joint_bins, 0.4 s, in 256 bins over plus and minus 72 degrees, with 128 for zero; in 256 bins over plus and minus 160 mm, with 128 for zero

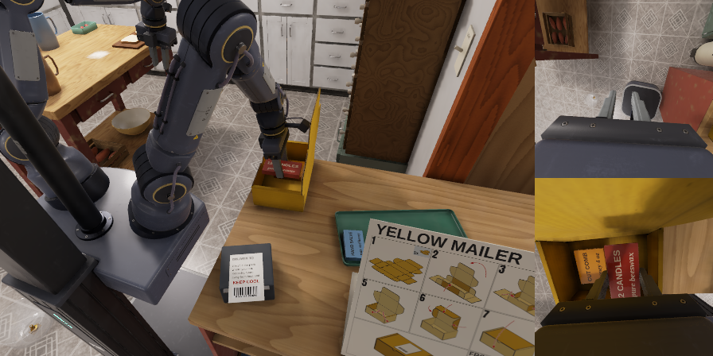R joints 44 12 22 125 -50 42 98, 320 -382 102, 1 -16 -99, -99 -11 0, 53. L joints -47 35 -28 78 -15 81 28, 487 91 287, 4 21 -98, 5 -98 -21, 28. Torso joints 573. Base. Camera -308 -606 710, 66 29 -70, 35 -93 -5

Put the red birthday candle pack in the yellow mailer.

124 147 115 129 99 113 153 96 128 128 128 128 128 128 128 64 128 128 128 128
